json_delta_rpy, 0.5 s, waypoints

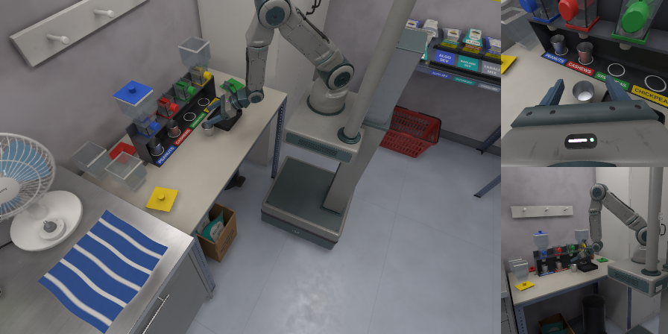R 496 257 108, 75 43 -50, 49 -87 0, 80. Base. Camera -49 995 940, 26 -54 -80, -90 -43 0

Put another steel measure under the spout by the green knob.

{"arm": {"position": {"x": 14.2, "y": 14.0, "z": -66.6}, "rotation": {"roll": -0.2, "pitch": 0.0, "yaw": 0.3}}}
